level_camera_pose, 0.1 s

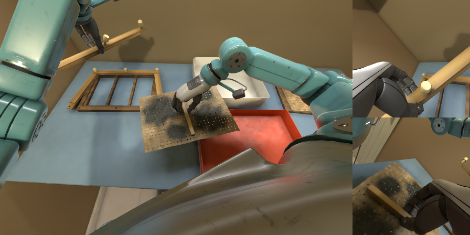R 32 380 274, -6 100 1, -98 -6 -18, 9, tips 15 34 124, 23 57 126, 7 58 125. L -267 244 438, -1 100 8, 77 6 -63, 24, tips 15 -27 124, 23 -66 125, 7 -66 125. Base. Head -26 57. Camera 513, 0 84 54, 100 0 0
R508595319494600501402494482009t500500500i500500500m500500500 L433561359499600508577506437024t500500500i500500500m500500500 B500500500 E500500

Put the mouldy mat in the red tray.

R508595319494600501402494482000t502513496i499491497m500495498 L433561359499600508577506437009t502481494i499510497m499508497 B497497496
